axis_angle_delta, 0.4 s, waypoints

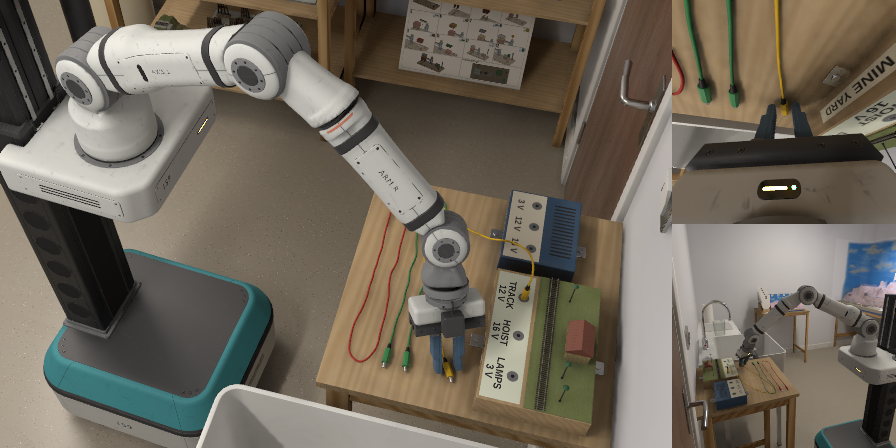R 754 -216 19, 22 -39 -90, 87 49 0, 22. Base. Camera 791 -867 1175, -20 58 -79, 94 33 0

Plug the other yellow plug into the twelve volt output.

position: 0.1 -0.2 -0.4; rotation: 0.24 -0.97 0.02 0.6
base: 0.0 0.0 0.0
